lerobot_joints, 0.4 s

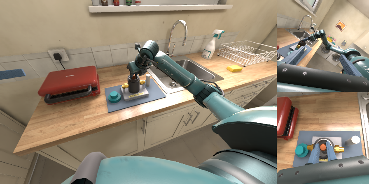R joints 56 37 -41 104 -133 90 31, 577 -189 149, 57 13 -81, 22 -98 0, 21. L joints 35 30 12 114 -65 88 -7, 399 183 335, 11 -99 -7, -92 -13 37, 110. Torso joints 436. Camera 107 -31 461, 69 -27 -67, -37 -93 0
{"right_j1.pos": 56.4, "right_j2.pos": 36.6, "right_j3.pos": -41.1, "right_j4.pos": 103.9, "right_j5.pos": -133.2, "right_j6.pos": 90.1, "right_j7.pos": 31.3, "right_grip.pos": 19, "left_j1.pos": 34.8, "left_j2.pos": 30.4, "left_j3.pos": 12.3, "left_j4.pos": 113.7, "left_j5.pos": -64.8, "left_j6.pos": 88.5, "left_j7.pos": -6.8, "left_grip.pos": 100, "t1.pos": 436.4}

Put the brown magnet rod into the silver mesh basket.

{"right_j1.pos": 56.5, "right_j2.pos": 36.4, "right_j3.pos": -41.4, "right_j4.pos": 103.5, "right_j5.pos": -133.3, "right_j6.pos": 90.2, "right_j7.pos": 31.2, "right_grip.pos": 29, "left_j1.pos": 34.8, "left_j2.pos": 30.5, "left_j3.pos": 12.3, "left_j4.pos": 113.7, "left_j5.pos": -64.8, "left_j6.pos": 88.5, "left_j7.pos": -6.8, "left_grip.pos": 100, "t1.pos": 436.4}
